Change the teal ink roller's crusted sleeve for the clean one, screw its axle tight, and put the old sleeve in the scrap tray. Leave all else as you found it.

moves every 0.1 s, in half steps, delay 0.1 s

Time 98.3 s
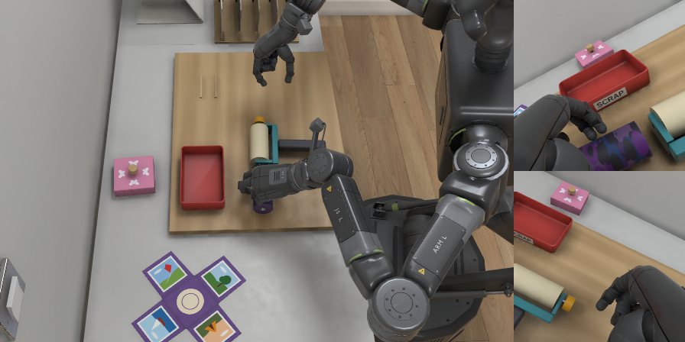C555 R522753493520595476402521499026t514518624i515575625m506543574r490540566l479539560e571726573 L515777432492596526600509500052t515487625i524420625m506420626r490460566l479460559e570738344

Lt500495500i500505500m500505500
L503500501m500505500
Lt500495500i500505500m500505500
Lt500496500i500505500m500500499
L503500501t500499500i500505500m500499500
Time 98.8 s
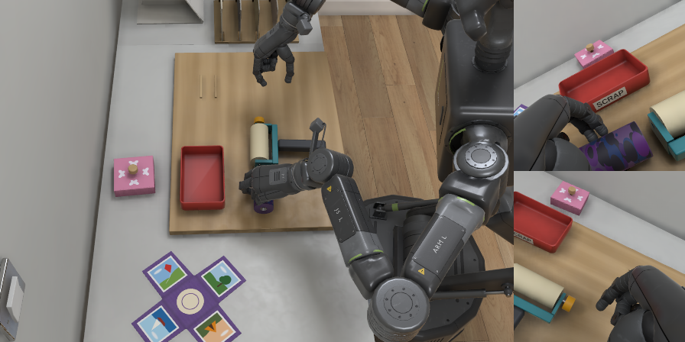C555 R522753493520595476402521499026t514518624i515575625m506543574r490540566l479539560e571726573 L516778432492596526600509500043t515482625i524425625m506425626r490460566l479460559e570738344

Lt500493499i500502500m500505499r500500499
Lt501483496i499507498m500510498r500500497l500500498
L503498501t502474493i498512497m500513496
L503482501r500500497l501500497
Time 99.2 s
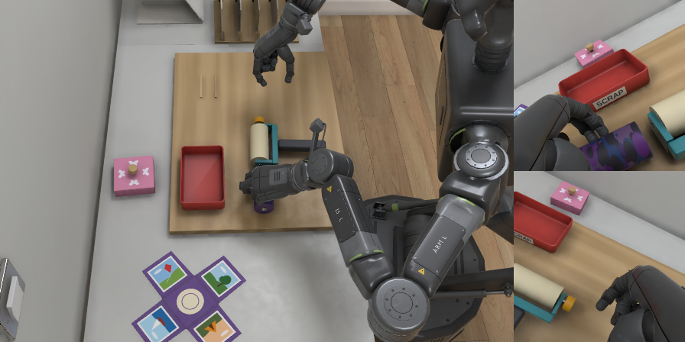C555 R522753493520595476402521499026t514518624i515575625m506543574r490540566l479539560e571726573 L516778432491596526600509500040t515480625i524426625m506426625r490460565l479460559e570738344

L501458502t502474493i499514497m500514496r500500497
L481434506499500498500t502475493r500500497l501499498
L452424510500498496500r500500497l500499498
L419442517501496491500e449478540
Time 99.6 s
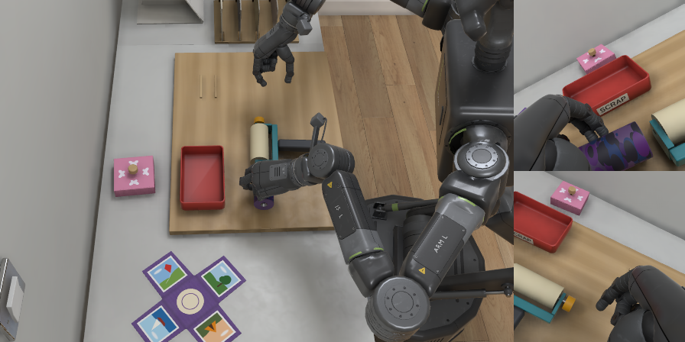C555 R522753493520595476402521499026t514518624i515575625m506543574r490540566l479539560e571726573 L514770433492596526600508500038t515480624i524427625m507426625r490460561l479460555e567735346

L395468522500496489500t502474493i498513497r500499497l500500498e438486555
L386490526500496489500e436494562
L387496525500494489500r500499498l500499498e440500565
L407500520502494493500
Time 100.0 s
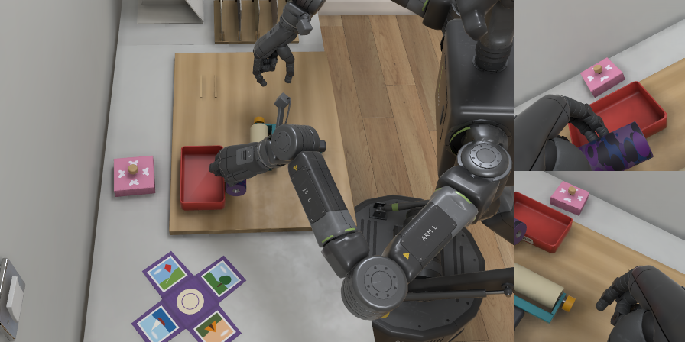C555 R522753493521595476402521499026t514518624i515575625m506543574r490540566l479539560e571726573 L497765436498597526600501502038t515480624i524427625m507426625r490459558l478459553e558733354

L429504515500496496500r500499498l500499498
L460508507499498498500
L482504503
hold
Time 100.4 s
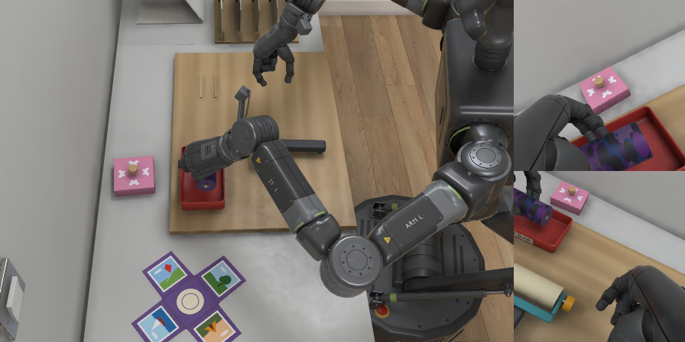C555 R522753493520595476402521499026t514518624i515575625m506543574r490540566l479539560e571725573 L482766439502597526600496505038t515480624i524427625m507426625r490458556l478458551e551734363

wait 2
L503496501
hold
L503494501
hold
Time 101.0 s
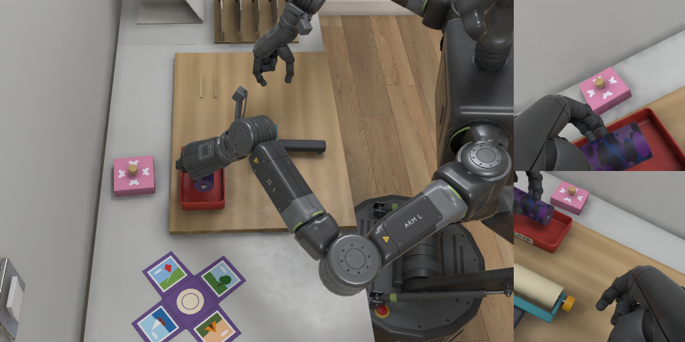C555 R522753493521595476402521499026t514518624i515575625m506543574r490540566l479539560e571725573 L482766439502597526600497505038t515480624i524427625m507426625r490458556l478458551e550734364

hold
hold
L503524501
L502548499
L502560499
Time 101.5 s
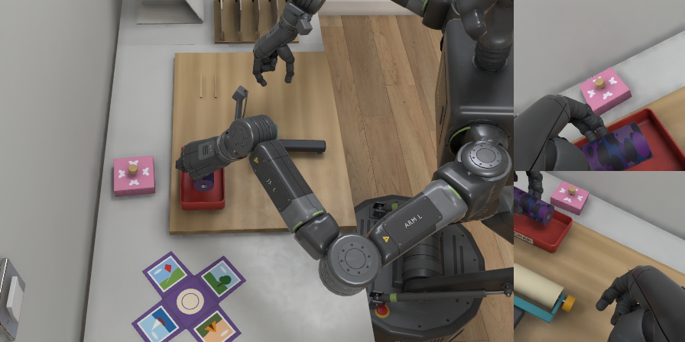C555 R522753493520595476402521499026t514518624i515575625m506543574r490540566l479539560e571725573 L481767439502597526600497505038t515480624i524427625m507426625r490458556l478458551e550734364

L502542499
L502522499
hold
hold
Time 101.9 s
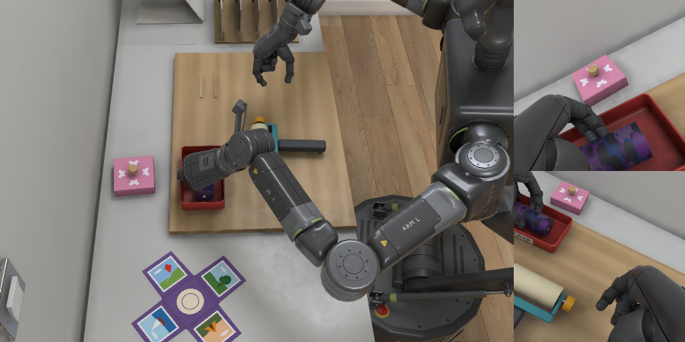C555 R522753493521595476402521499026t514518624i515575625m506543574r490540566l479539560e571725573 L482776439502597526600497505038t515480624i524427625m507426625r490458556l478458551e551739363

L503496501t502480495i499509498m499510497r500499500
Lt501493499i500503499m500504499
Lt500501500i500499500m500499500r500501500
Lt500501500i500499500r500501500
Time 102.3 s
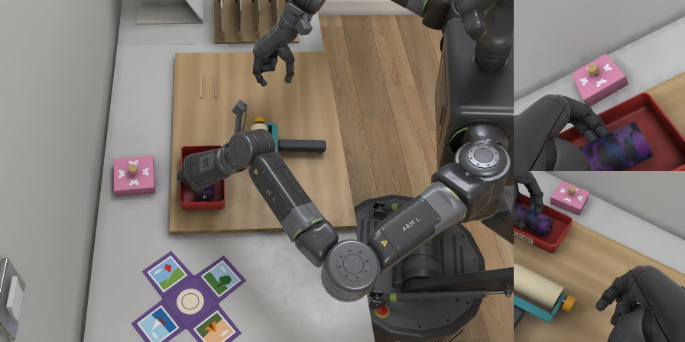C555 R522753493520595476402521499026t514518624i515575625m506543574r490540566l479539560e571725573 L482776439502597526600497505040t515481624i524426625m507426625r490457556l478458551e551739363

Lt500501500i500498500m500498500
Lt500502500i500498500m500498500
Lt500506500i500495500m500495500r500500501l500501501
Lt500505500i500496500m500496500r500501504l501503503
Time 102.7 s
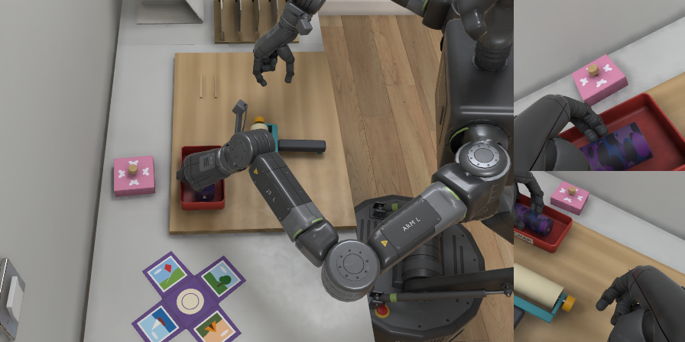C555 R522753493520595476402521499026t514518624i515575625m506543574r490540566l479539560e571725573 L482776439502597526600497505047t515484625i524423625m507422625r490458556l478458551e551738363

Lt500502500m500498500r500501507l500501504
Ll500501503
Lr500501503l500500505
L500492500m499498500r500500502l501501504
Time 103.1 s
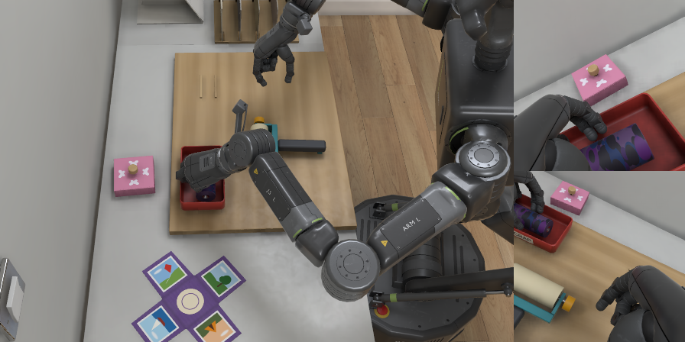C555 R522753493521595476402521499026t514518624i515575625m506543574r490540566l479539560e571725573 L482776439502597526600497505050t515486625i524421625m507421625r491460563l478460555e551738363

L500484500r500500502l501500504
L503458501
L507434502r499500502l500500501e494468502
L524412501m500501500e499458496
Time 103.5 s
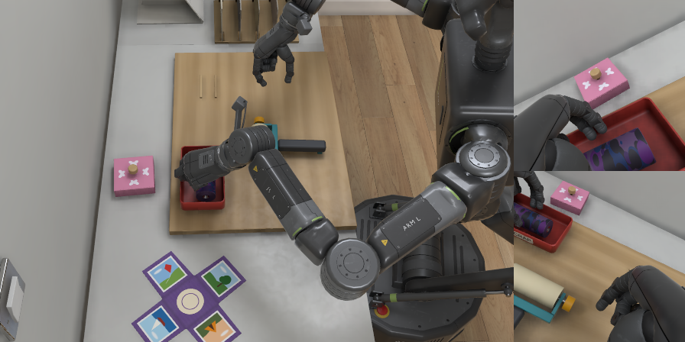C555 R522753493521595476402521499026t514518624i515575625m506543574r490540566l479539560e571725573 L482772439502597526600497505051t515486625i524421625m506419625r491460565l479461559e551737363

L545406499r500500501
L565420500
L567440501
L548470500
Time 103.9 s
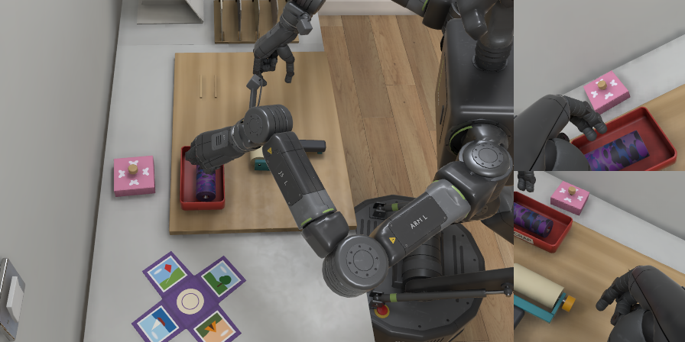C555 R522753493520595476402521499026t514518624i515575625m506543574r490540566l479539560e571725573 L490756439501597526600497505051t515486625i524421625m506420625r490460566l479461560e552730361

L522484500
hold
hold
hold
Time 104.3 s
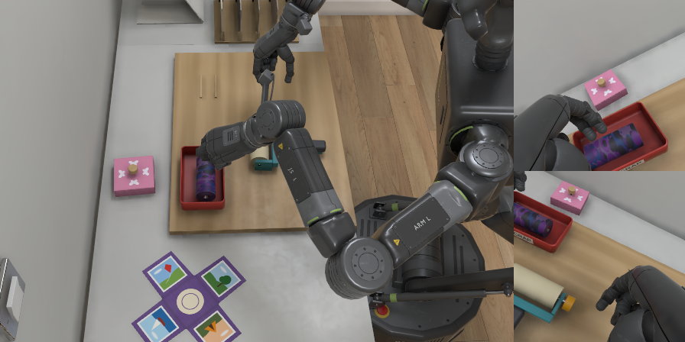C555 R522753493521595476402521499026t514518624i515575625m506543574r490540566l479539560e571725573 L494754439502597526600497505051t515486625i524421625m506420625r490460566l479461560e553729360

hold
hold
L503498501
hold
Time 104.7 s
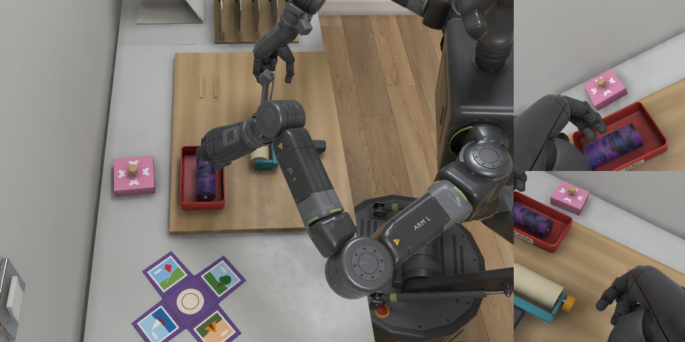C555 R522753493521595476402521499026t514518624i515575625m506543574r490540566l479539560e571725573 L494754439502597526600497505051t515486625i524421625m506420625r490460566l479461560e553729360

hold
hold
hold
hold
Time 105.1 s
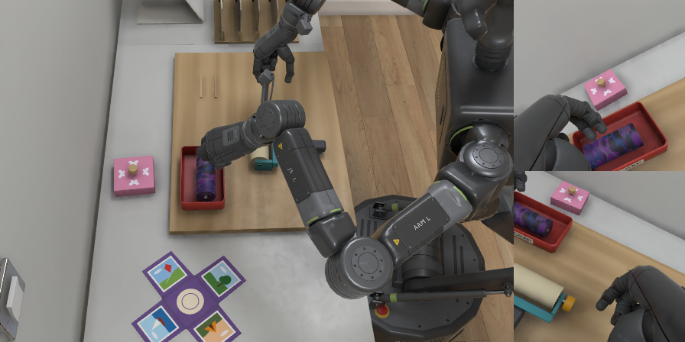C555 R522753493521595476402521499026t514518624i515575625m506543574r490540566l479539560e571725573 L494754439502597526600497505051t515486625i524421625m506420625r490460566l479461560e553729360

done
